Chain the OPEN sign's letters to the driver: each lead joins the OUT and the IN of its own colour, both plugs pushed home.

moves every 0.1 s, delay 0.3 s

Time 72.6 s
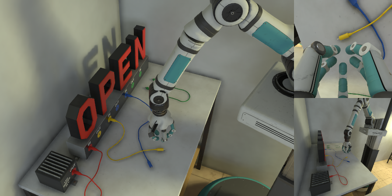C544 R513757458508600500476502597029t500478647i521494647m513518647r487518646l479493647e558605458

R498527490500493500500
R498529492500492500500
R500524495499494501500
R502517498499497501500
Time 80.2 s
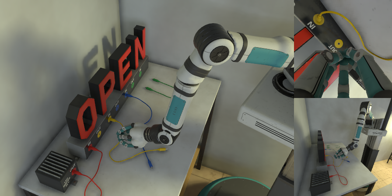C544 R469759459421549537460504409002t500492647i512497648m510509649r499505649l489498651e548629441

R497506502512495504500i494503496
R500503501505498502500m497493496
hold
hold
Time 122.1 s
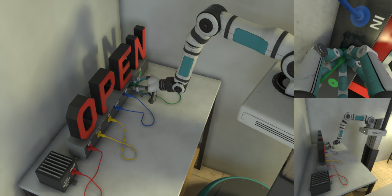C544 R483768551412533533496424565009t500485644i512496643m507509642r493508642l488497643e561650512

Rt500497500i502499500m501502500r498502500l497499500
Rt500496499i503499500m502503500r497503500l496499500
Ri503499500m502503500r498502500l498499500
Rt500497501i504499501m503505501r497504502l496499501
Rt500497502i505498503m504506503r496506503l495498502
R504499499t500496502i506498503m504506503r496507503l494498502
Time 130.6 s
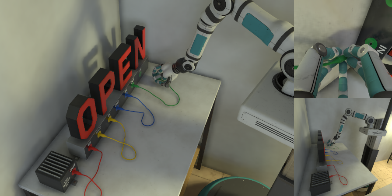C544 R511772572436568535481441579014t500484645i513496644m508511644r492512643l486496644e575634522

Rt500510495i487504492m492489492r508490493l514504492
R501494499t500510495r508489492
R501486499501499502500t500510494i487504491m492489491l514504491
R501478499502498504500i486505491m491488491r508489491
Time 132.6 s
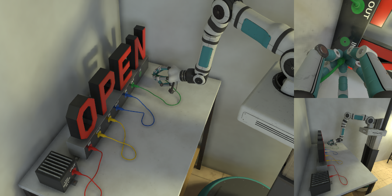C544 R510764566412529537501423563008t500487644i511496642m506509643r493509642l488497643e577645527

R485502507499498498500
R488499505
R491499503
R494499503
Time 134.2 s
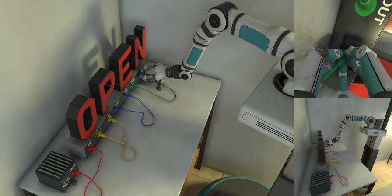C544 R492768574411534531494424565007t500487644i510496642m507509642r494509642l488497643e573653524

R500499500
R501499499
R501499499t500512493i485505490m490487490r509487490l517505489
R501499499t500504498i495502497m496495497r503495497l506502497
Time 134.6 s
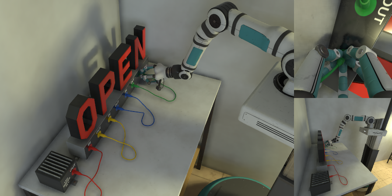C544 R492768574411534531494424565007t500487644i510496642m507509642r494509642l488497643e573653524

Rt500499500i500499500m500500499r500500499l500499500
Rm501500500r500500499
Rt500499499i500500499m501500499r500500499l500500499
Ri501500499m500501499l500500499
Rt500497500i503499500m502502500r499502500l498499500
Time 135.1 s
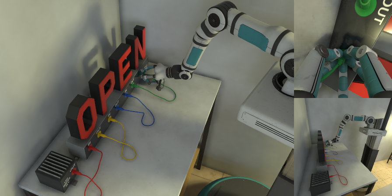C544 R492768573411534531494424565011t500486645i511495643m508510643r493511643l486497644e573653525

Rt500492501i508498502m505507502r495506502l493497501
Rt500492502i509497503m506508503r493510503l491496502
Rt500494502i508498503m505507503r494508503l493497502
R502499500t500497501i505499502m505508504r497504502l496498502
R503498500t500498501i503499501m505508504r498503502
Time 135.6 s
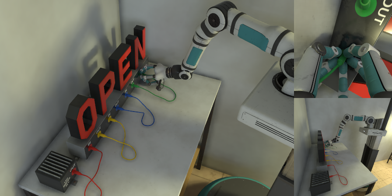C544 R492768573411534531493424565021t500480645i517494644m510513643r490514643l482495644e573653524

R506498498m505508504r498502502
R511497495i502500501m505508504r499501501
R516495493m503505502
R519487493m499499499
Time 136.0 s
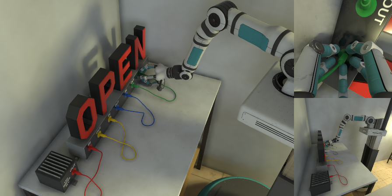C544 R493768573411534531494424565032t500475646i523492646m514518645r486520646l476492646e573652525

R519479493m498497498
R519475492499499498500
R521473491498499495500
R525471490497500492500m499499500
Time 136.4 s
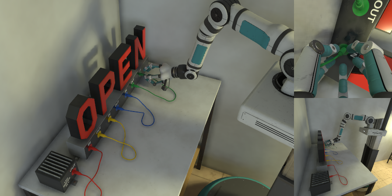C544 R500764570411534531494424565037t500475647i524492647m517523648r485521647l476492646e575648526

R528470488496500490500
R529469487495500488500
R530468487495500486500
R529469488495500486500
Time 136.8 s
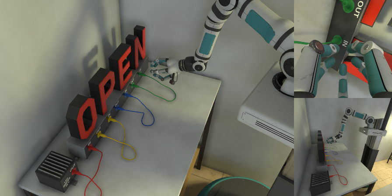C544 R510753566415543529487427567036t500475647i524492647m515521646r485521647l476492646e580631525

R526471490495500487500
R519473492497500488500
R512475495498500489500
R506485497
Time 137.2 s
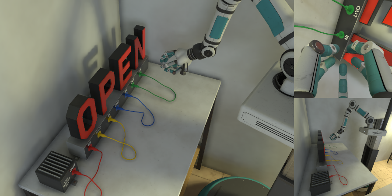C544 R523740560425561526473437572035t500475647i524492647m515521647r485521647l476492646e588608518

R503495499500500498500
hold
hold
hold
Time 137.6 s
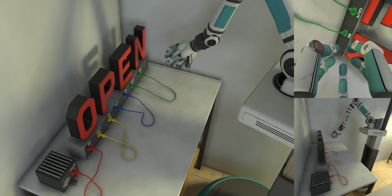C544 R528732558433571524466442574035t500475647i524492647m515521647r485521647l476492646e594595509

hold
hold
hold
hold
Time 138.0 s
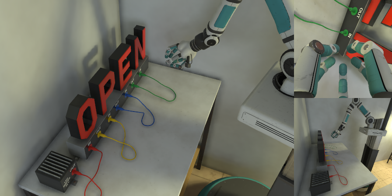C544 R528732558434571524465442574035t500475647i524492647m515521647r485521647l476492646e594595509

hold
hold
hold
hold
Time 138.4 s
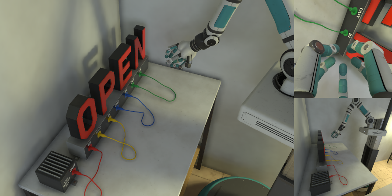C544 R528732558434571524465442574035t500475647i524492647m515521647r485521647l476492646e594595509

done
